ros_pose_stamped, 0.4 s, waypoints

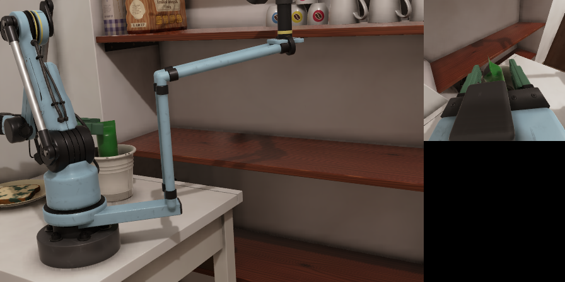R 313 -54 117, 10 -98 -16, -99 -10 2, 65. Camera -1015 -71 380, 95 -20 -24, -21 -97 -6
pose: {position: {x: 0.3131, y: -0.0540, z: 0.1170}, orientation: {x: 0.569, y: -0.504, z: 0.476, w: 0.442}}
gripper: {position: 0.0646}

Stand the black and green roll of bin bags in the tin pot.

pose: {position: {x: 0.3210, y: -0.0240, z: 0.1900}, orientation: {x: 0.589, y: -0.479, z: 0.496, w: 0.422}}
